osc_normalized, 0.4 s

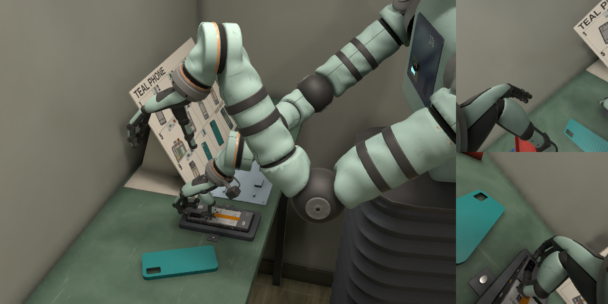R 510 56 18, 0 0 -100, 100 -6 0, 14, tips 14 20 90, 14 58 91, 5 36 60. L 535 188 284, 0 0 -100, -100 0 0, 81, tips 13 10 103, 18 -89 104, 3 -90 105. Base. Camera 346 899 695, 9 -86 -51, -99 -11 1

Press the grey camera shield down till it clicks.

[0.000, 0.000, 0.034, -0.001, 0.003, -0.014, 1.00, 0.000, 0.000, 0.000, 0.005, -0.007, 0.002, 0.000, 0.001, -0.023, 0.000, 0.000, 0.000, 0.000, 0.000, 0.000, -1.00, 0.000, 0.000, 0.000, 0.000, 0.000, 0.000, 0.000, 0.000, 0.000, 0.000, 0.000, 0.000]
